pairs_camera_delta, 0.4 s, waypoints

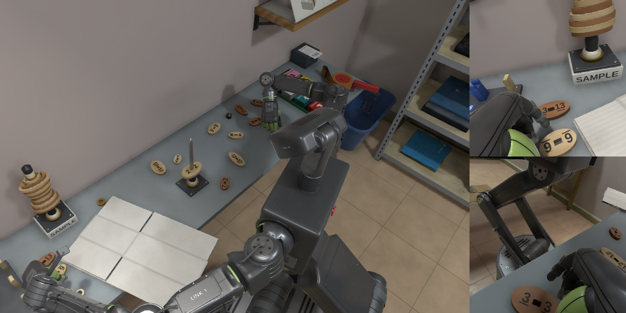R 191 -114 1563, 31 71 64, -23 70 -67, 43, tips 15 7 124, 15 86 125, 6 44 74, -10 40 66, -22 39 60. L -548 353 1087, 9 37 93, 91 35 -23, 33, tips 15 -13 124, 15 -80 126, 7 -43 74, -10 -40 66, -21 -39 59. Base. Camera 1123, 6 -67 -74

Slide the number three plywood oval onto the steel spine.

R: position x=+4 y=-1 z=+3 rotation rx=+0.3 ry=+0.2 rz=-0.5 grip=+1 thumb thumb_x=+0 thumb_y=+1 thumb_z=+0 index index_x=+0 index_y=-1 index_z=+0 middle middle_x=+0 middle_y=+0 middle_z=+1 ring ring_x=+0 ring_y=+0 ring_z=+1 little little_x=+0 little_y=+0 little_z=+0 | L: position x=+0 y=+0 z=+0 grip=-1 thumb thumb_x=+0 thumb_y=+1 thumb_z=+0 index index_x=+0 index_y=+0 index_z=+0 middle middle_x=+0 middle_y=+0 middle_z=+0 ring ring_x=+0 ring_y=+0 ring_z=+0 little little_x=+0 little_y=+0 little_z=+0 | base forward=+0 left=+0 turn_left=+0.0
